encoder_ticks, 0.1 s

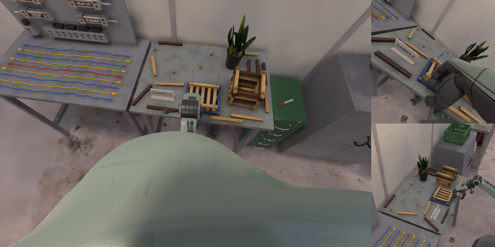R joints 15 -4 121 -3 -80 3, 521 -111 118, 0 -1 -100, 94 -33 1, 36, tips 19 28 149, 31 83 150, 8 84 149, -14 48 79. Torso joints 779. Base. Camera 91 -12 878, 43 -8 -90, -19 -98 0
2223,2002,3427,2018,1138,2084,36,19,28,149,31,83,150,8,84,149,-14,48,79,779,0,0,2048

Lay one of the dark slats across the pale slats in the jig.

2137,2022,3382,1970,1158,2167,37,20,28,149,31,83,150,8,84,149,-14,48,79,779,0,0,2048
